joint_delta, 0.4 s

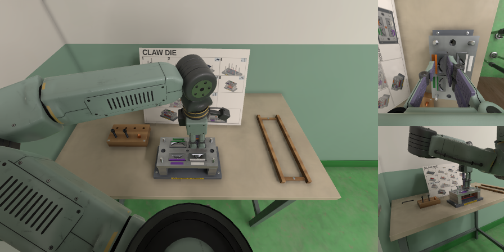R joints -72 109 72 139 70 82 21, 550 -26 115, 12 -6 -99, -99 0 -12, 26. Torso joints 618. Base. Head 0 49. Camera 234 0 545, 66 0 -76, 0 -100 0

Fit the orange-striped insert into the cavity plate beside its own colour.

R494498504505505497498492 B500500500
